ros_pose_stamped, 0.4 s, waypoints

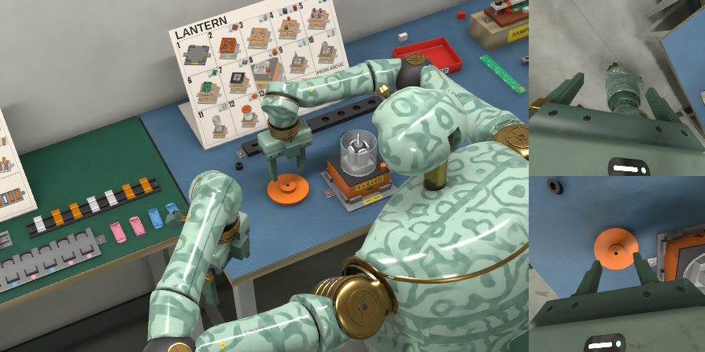R 573 -65 68, 0 0 -100, -33 -94 0, 56. L 350 299 217, 0 0 -100, 32 -95 0, 110. Base. Camera -483 887 1471, 54 -46 -71, -69 -72 -7
right_pose: {position: {x: 0.5729, y: -0.0652, z: 0.0682}, orientation: {x: 0.986, y: -0.167, z: -0.002, w: 0.000}}
right_gripper: {position: 0.0561}
left_pose: {position: {x: 0.3500, y: 0.2988, z: 0.2173}, orientation: {x: 0.986, y: 0.164, z: 0.000, w: 0.001}}
left_gripper: {position: 0.1100}
base: {forward: 0.0000, left: 0.0000, turn_left: 0.000}

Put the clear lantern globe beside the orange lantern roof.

right_pose: {position: {x: 0.5415, y: -0.1036, z: 0.1650}, orientation: {x: 0.986, y: -0.167, z: -0.005, w: 0.001}}
right_gripper: {position: 0.0841}
left_pose: {position: {x: 0.3499, y: 0.2987, z: 0.2173}, orientation: {x: 0.986, y: 0.164, z: 0.000, w: 0.001}}
base: {forward: 0.0000, left: 0.0001, turn_left: 0.000}
